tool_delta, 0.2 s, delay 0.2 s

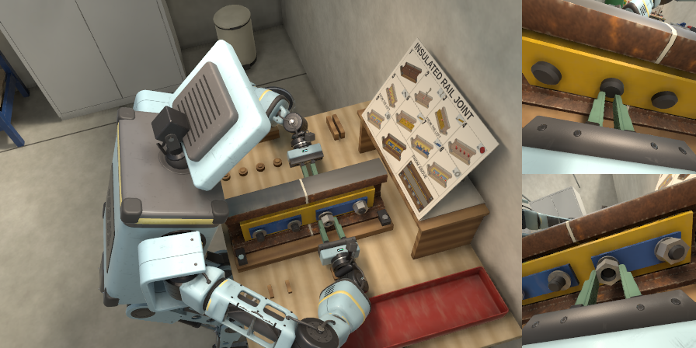R 62 1218 717, -22 0 97, 97 6 22, 35. L 27 1219 870, 21 43 -88, -97 -1 -24, 16. Base. Camera 1316, -9 79 60, 99 12 0

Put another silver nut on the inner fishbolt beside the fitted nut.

R502497503500500587486 L502501505500500500500
